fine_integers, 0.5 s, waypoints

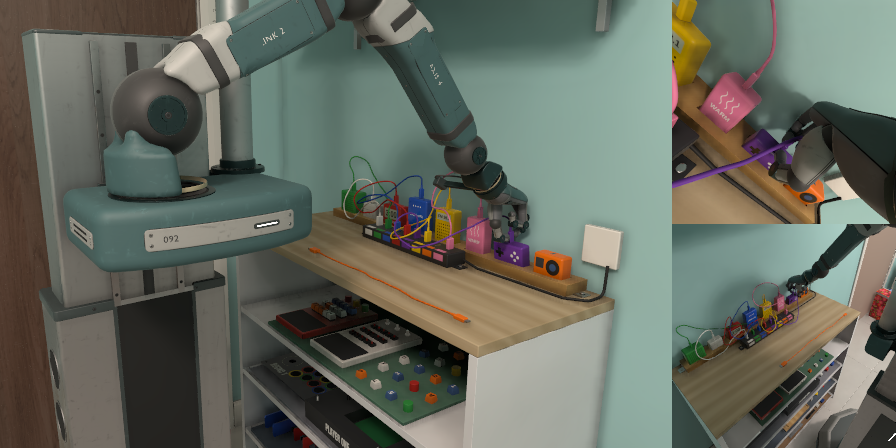R 128 679 68, 9 17 -98, 3 98 18, 6, tips 18 32 107, 18 61 108, 7 45 63. Base. Camera 817 -266 376, -78 58 -24, 59 81 1
12790,67886,6757,539,30459,2692,575,1774,3203,10664,1800,6055,10798,650,4501,6256,0,0,0

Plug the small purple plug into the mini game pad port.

13698,67803,9183,535,30445,2686,620,1774,3306,10657,1727,6213,10790,651,4504,6293,-5,0,0
